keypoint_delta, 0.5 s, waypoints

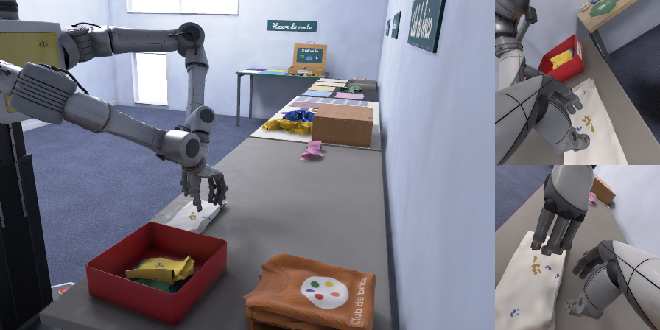R -109 498 1082, 1 100 0, 57 -1 82, 47, tips 13 19 134, 25 82 135, 7 83 135, -12 83 131. L -168 498 1193, 0 100 -1, 10 1 100, 47, tips 13 -19 134, 25 -82 135, 6 -83 136, -12 -83 132. Base. Camera 586, 1 33 94, 100 -3 0

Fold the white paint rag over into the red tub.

R499519544511501489484500514t500500500i500500500m500500500r500500500 L474519466517501500481500499t500500500i500500500m500501500 B500500500
